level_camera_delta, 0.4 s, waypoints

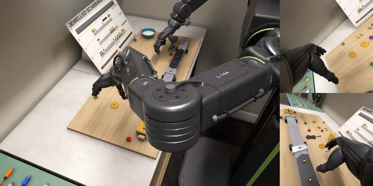R 109 642 916, 8 95 -31, -96 0 -26, 64, tips 12 1 104, 20 78 105, 5 78 105, -8 34 55, -18 33 50. L -118 560 548, 0 100 0, 93 0 -37, 81, tips 13 10 103, 18 -89 104, 3 -90 105, -11 -90 102, -24 -88 86. Base. Camera 744, -2 71 70, 100 3 0

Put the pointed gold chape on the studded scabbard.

R445501491526428518501t500499500i500500500m500500500r500500500l500500500 L500500500 B500500500
